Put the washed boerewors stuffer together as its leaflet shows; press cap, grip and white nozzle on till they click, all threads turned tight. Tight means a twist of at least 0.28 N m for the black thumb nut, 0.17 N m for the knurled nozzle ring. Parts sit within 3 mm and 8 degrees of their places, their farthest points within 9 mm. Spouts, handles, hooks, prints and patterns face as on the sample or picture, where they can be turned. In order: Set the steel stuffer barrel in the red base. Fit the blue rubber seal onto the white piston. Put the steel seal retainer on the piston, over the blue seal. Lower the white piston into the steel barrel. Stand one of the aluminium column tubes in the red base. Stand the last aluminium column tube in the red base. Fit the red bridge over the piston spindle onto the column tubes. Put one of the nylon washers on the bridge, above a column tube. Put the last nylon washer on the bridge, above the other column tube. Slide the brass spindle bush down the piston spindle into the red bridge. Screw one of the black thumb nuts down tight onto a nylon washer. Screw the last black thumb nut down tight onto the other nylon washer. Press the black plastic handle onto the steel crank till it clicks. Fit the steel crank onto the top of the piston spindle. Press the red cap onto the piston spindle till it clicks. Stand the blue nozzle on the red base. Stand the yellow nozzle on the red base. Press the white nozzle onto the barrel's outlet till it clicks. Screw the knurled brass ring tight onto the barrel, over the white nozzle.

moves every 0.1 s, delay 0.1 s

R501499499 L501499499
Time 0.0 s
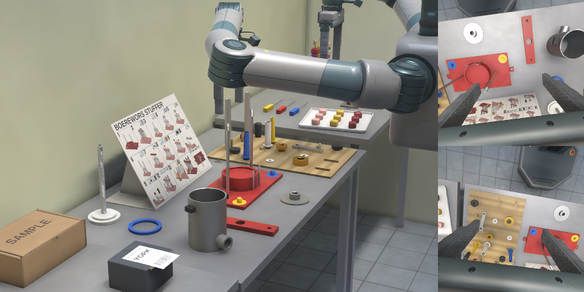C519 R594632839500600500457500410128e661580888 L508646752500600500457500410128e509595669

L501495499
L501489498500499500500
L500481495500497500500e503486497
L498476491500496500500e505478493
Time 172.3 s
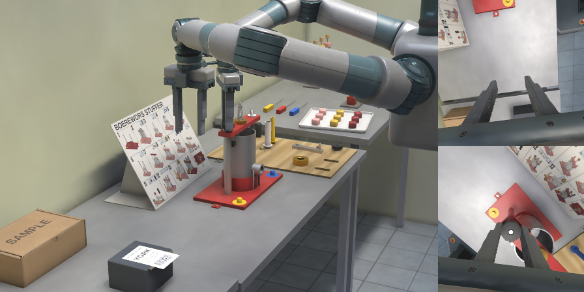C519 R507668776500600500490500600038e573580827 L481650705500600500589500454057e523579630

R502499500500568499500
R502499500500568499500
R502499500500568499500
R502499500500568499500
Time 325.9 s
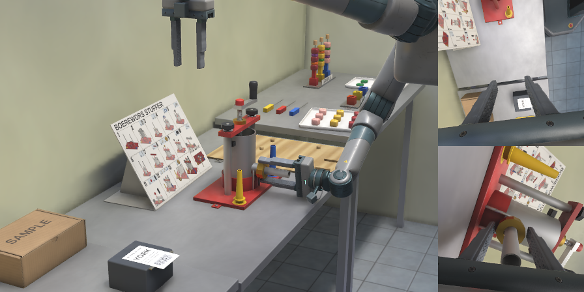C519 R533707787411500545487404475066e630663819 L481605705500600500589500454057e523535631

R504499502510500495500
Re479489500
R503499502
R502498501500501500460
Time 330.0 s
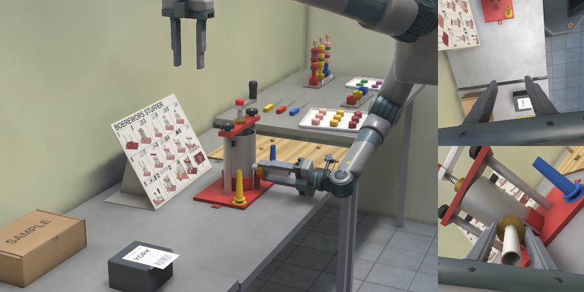C519 R534707787411500546517593533055e639667816 L481605705500600500589500454057e523535630

R501499501441500530500e509504495
R501499501444500529500
R501499501459500521500
hold
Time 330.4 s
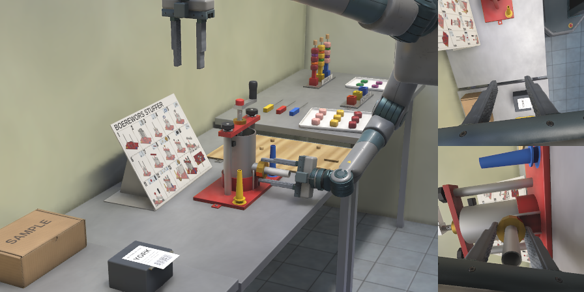C519 R534707787411501545484593467055e642668815 L481605705500600500589500454057e523535631

hold
hold
hold
hold
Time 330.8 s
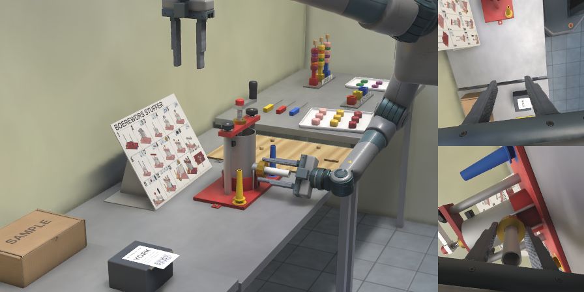C519 R534707787411501545475583450055e644668814 L481605705500600500589500454057e523535631

R501500501500500501511
hold
R501499500
hold
R501498500511500495500
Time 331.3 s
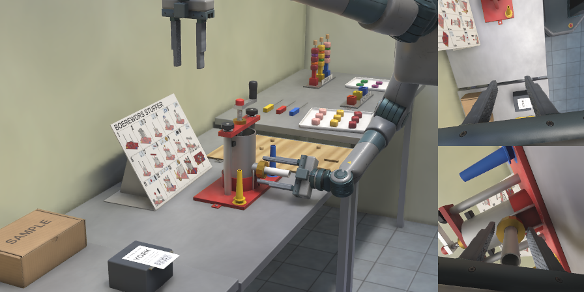C519 R534707788411500545475583450066e644668814 L481605705500600500589500454057e523535631

R502499500530500485500e492497503
R501499500548500475500
R501499501559500470500
R501499501562500468500e487496505
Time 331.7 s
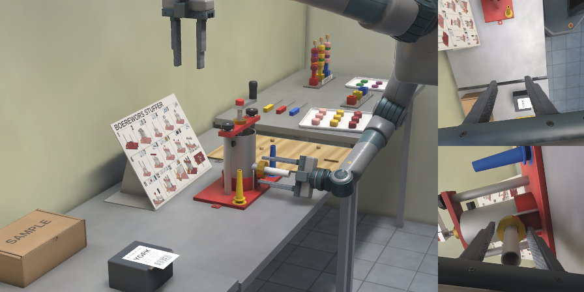C519 R534707787411500545487596474066e642668815 L481605705500600500589500454057e523535631

R501499501563500468500
R501499500564500468500
R501499500564500468500e485494504
R501499501564500468500
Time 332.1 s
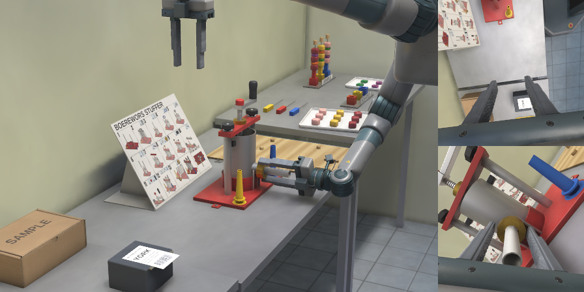C519 R534707787411501545523587543066e639666817 L481605705500600500589500454057e523535631

R501499501564500468500
R501499501564500468500e483493504
R501499500564500468500
R501499500564500468500
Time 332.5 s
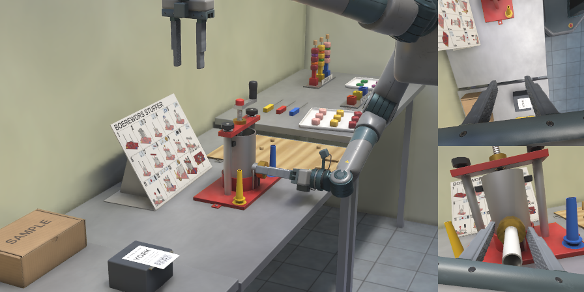C519 R534707787411500546544524586066e634664818 L481605705500600500589500454057e523535631

R501499500563500468500e482492504
R501499500563500468500
R501499500563500467500
R501499500564500467500e480490503
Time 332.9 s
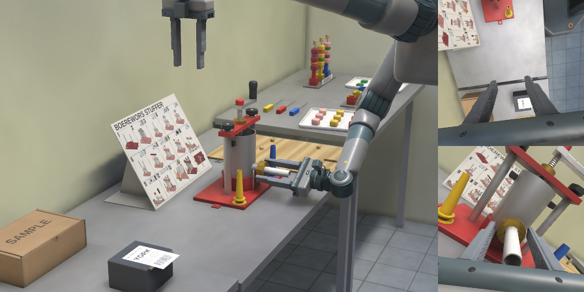C519 R534707787411500545538445575066e628662820 L481605705500600500589500454057e523535631

R501499501564500468500
R501499501564500468500
R501499501564500468500e477489500
R501499500555501472500
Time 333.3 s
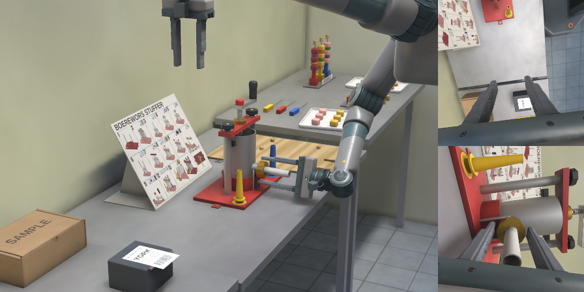C519 R534707787411500545508401515066e622659821 L481605705500600500589500454057e523535631

R501499500540500480500
R502499501523501488500
R501499501511500494500
hold
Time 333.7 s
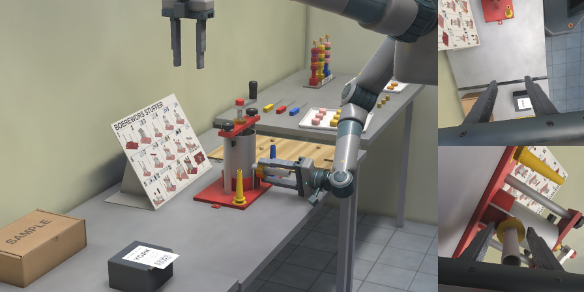C519 R534707787411500545482408464066e617656821 L481605705500600500589500454057e523535631

hold
R501499500500500500460
R501499500500500500460
R501498500500500500460
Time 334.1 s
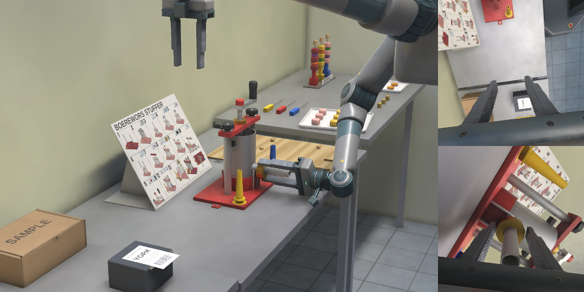C519 R534707787411500545480410461054e617656821 L481605705500600500589500454057e523535630

R501498500500500500490
R501498500500500500490
R501498500500500500490
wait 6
R501497501
hold
hold
hold
R501497500481500510500
R501497500462500520500e510505500
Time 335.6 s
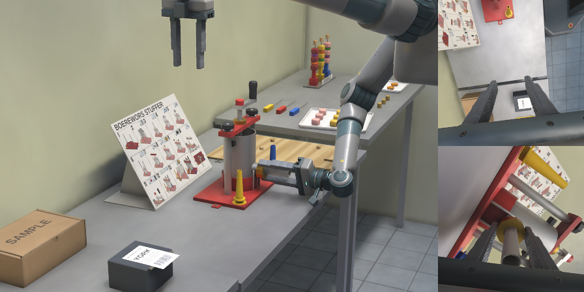C519 R534707787411500545480410461055e617656821 L481605705500600500589500454057e523535630

R501497501447500527500
R501498501443500529500
R501498501442500530500
R501498501441501530500e516509497
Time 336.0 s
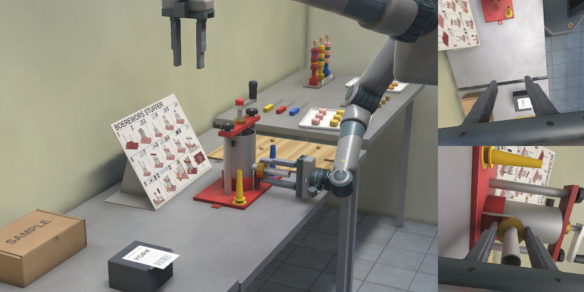C519 R534707787411500545504401509055e621658821 L481605705500600500589500454057e523535630

R501498501441501530500
R501498501441501530500
R501498500441500530500
R501498500440500530500e514507496
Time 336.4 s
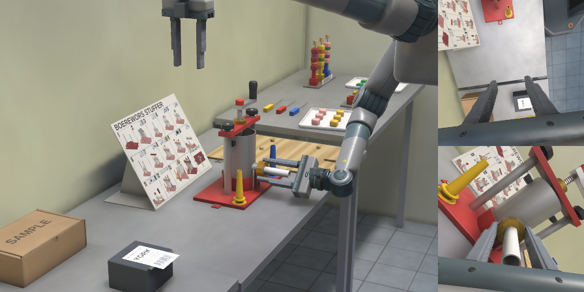C519 R534707787411500545534435567055e627661820 L481605705500600500589500454057e523535630

R501499500440500530500
R501499500440500530500
R501499500441500530500e512506495
R501499500441500530500
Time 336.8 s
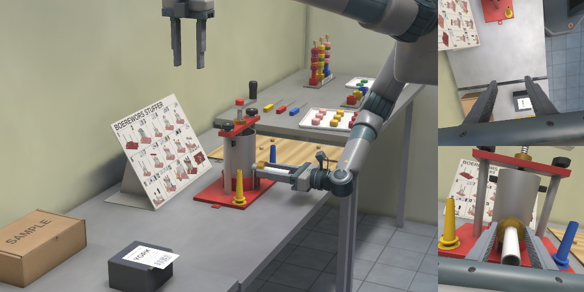C519 R534707788411500545545505589055e633664819 L481605705500600500589500454057e523535631

R501499500441500530500
R501499500440500530500e511505495
R501499500440500530500
R501498500443500529500
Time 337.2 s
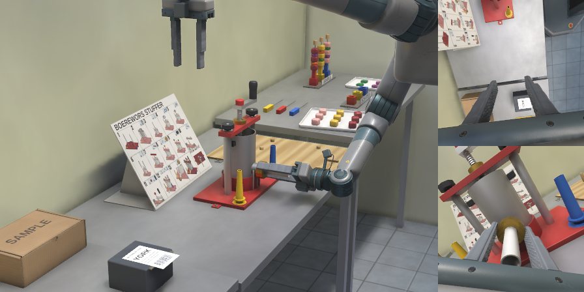C519 R534707788411500545531572561055e637666817 L481605705500600500589500454057e523535631

R501498499453500524500
R501498499465500517500e503502498
R501498499474500513500
R501498499479500511500
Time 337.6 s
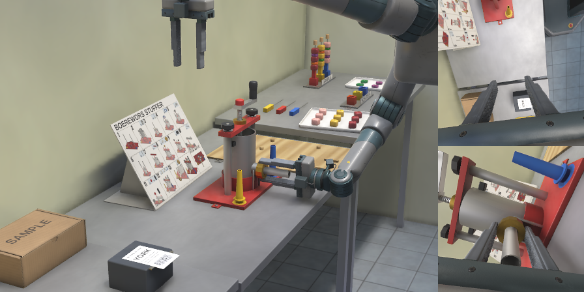C519 R534707788411500545506599511055e641667816 L481605705500600500589500454057e523535630

R501498500480500510500
R501498500478499511500
R501498500468499516500
R501498500459499521500e505502498
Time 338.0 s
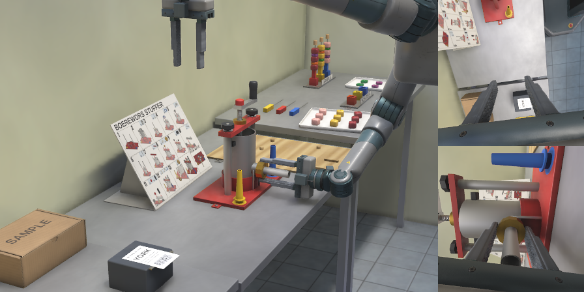C519 R533707788411500546493599487055e641668815 L481605705500600500589500454057e523535630

R501498500465499517500
hold
R501497500492499504500
hold
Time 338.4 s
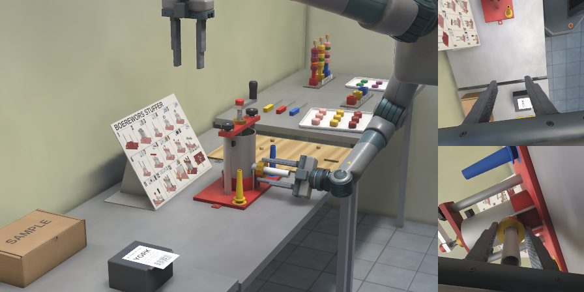C519 R533707788411500546476584452055e643668814 L481605705500600500589500454057e523535630

hold
hold
R501499500500500500500
hold
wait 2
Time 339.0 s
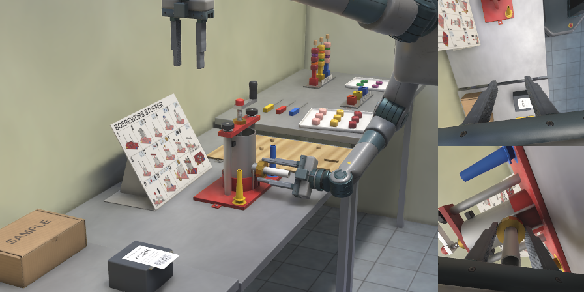C519 R533707788411500546475583450055e643668814 L481605705500600500589500454057e523535630

R501499500500500500511
hold
hold
R502500501
R502500501507500496500
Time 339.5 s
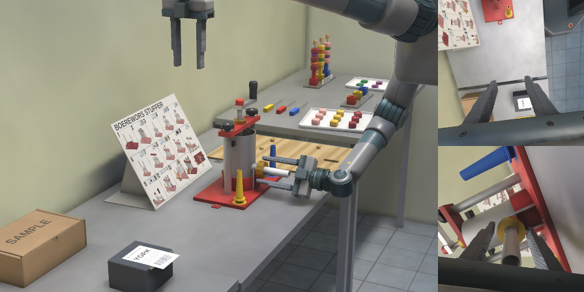C519 R533707787411500546475583450066e643668814 L481605705500600500589500454057e523535631

R502499500526500487500
R501498500544500477500e492497505
R501498500557500471500
R501498501562500469500
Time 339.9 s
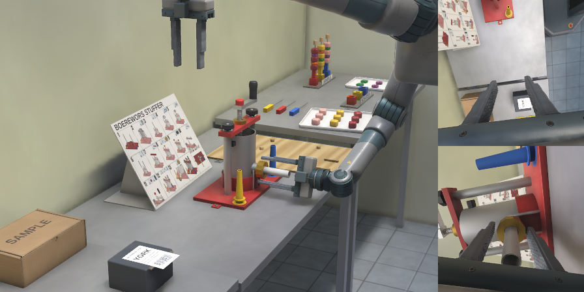C519 R533707787411500545490597479066e642668815 L481605705500600500589500454057e523535631

R501499501563500468500e487494506
R501499501564500468500
R501499501564500468500
R501499500564500468500e485494506
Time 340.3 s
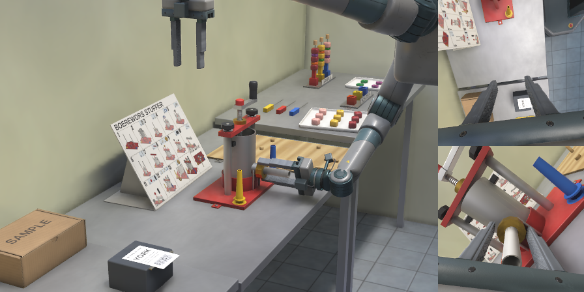C519 R533707787411500545525584548066e639666817 L481605705500600500589500454057e523535631

R501499500564500468500
R501499500563500467500
R501499501564500467500e483492505
R501499500564500468500
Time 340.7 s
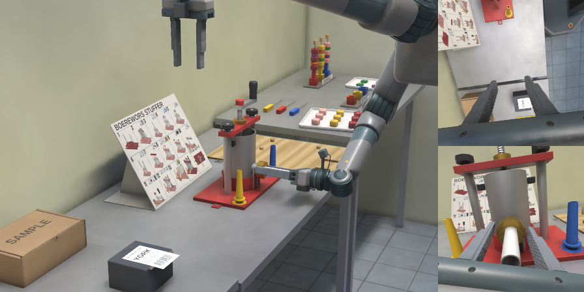C519 R533707787411500545545518588066e634665818 L481605705500600500589500454057e523535631

R501498501564500468500
R501499500564500468500e481492503
R501499501563500468500
R501499500563500468500
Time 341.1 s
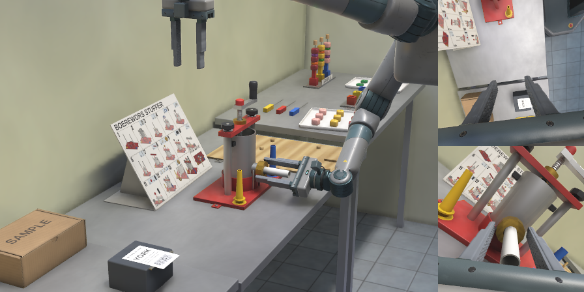C519 R533707787411500545536440571066e629662820 L481605705500600500589500454057e523535631

R501499501564500468500e479490502
R501499501564500468500
R501499501564500468500
R501499501558501471500
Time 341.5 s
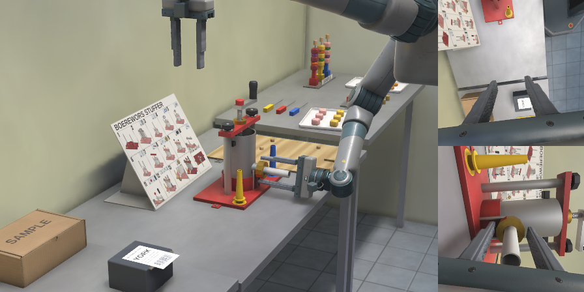C519 R533707788411499545505401509066e622659821 L481605705500600500589500454057e523535631

R501498500543501478500e482491499
R500498500527501486500
hold
R501499501
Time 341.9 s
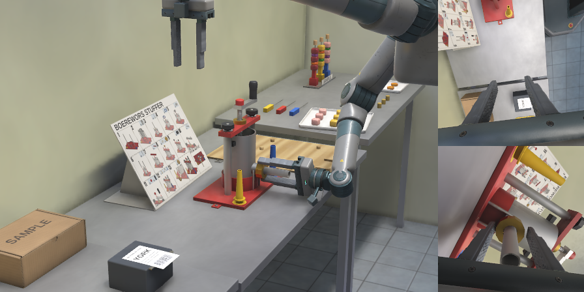C519 R533707787411500545482409463066e617656821 L481605705500600500589500454057e523535630

hold
R502499501500500500460
R501499501500500500460
R501498500500500500460
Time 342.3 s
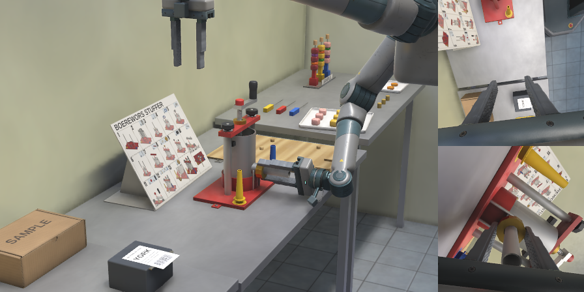C519 R533707788411500545480410461055e616656821 L481605705500600500589500454057e523535630

R501498500500500500490
R501498500500500500490
R501498500500500500490
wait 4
R501498500481500510500
R501498500462500519500e511505500
R501498500447500527500
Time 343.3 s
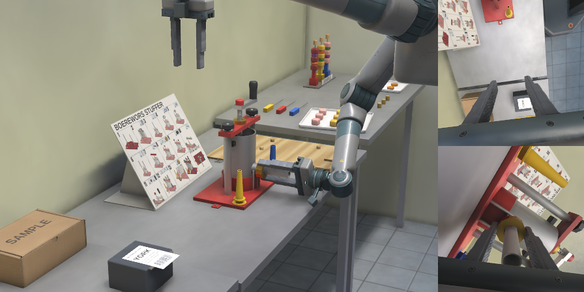C519 R533707788411500546482408465055e617656821 L481605705500600500589500454057e523535630

R501498500443500529500
R501498500441499530500
R501497500441499530500e516508500
R501497500441499530500
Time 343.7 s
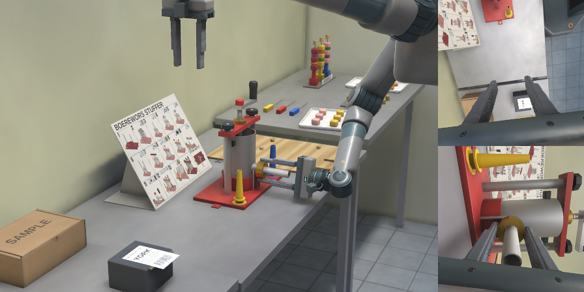C519 R533707788411500546513404525055e623659820 L481605705500600500589500454057e523535630

R501497500441500530500
R501497500441500530500
R501497500440499531500e514506498
R501497500440499531500
